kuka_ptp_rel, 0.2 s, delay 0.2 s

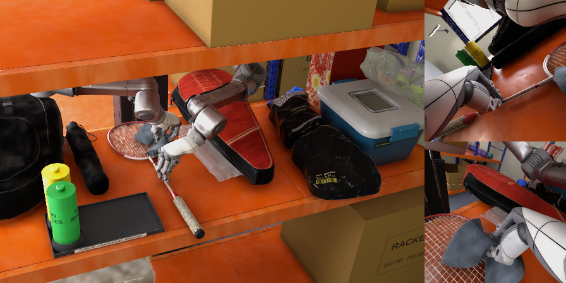R joints 66 61 -66 115 118 -66 -39, 485 -140 37, -25 -5 -97, -22 98 0, 10, tips 15 27 134, 25 52 135, 7 54 136, -11 50 130. L joints 70 13 -59 71 87 -46 -26, 674 -214 26, 2 -28 -96, -10 95 -28, 0, tips 18 -46 134, 25 -55 136, 7 -55 136, -11 -51 131. Torso joints 690. Base. Camera 1932 -746 1064, -73 41 -55, 45 89 5

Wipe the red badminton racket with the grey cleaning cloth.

R: PTP_REL {A1 -1.94, A2 3.06, A3 1.73, A4 -2.10, A5 1.75, A6 -2.03, A7 -5.25}
R: GRIP(0.0)
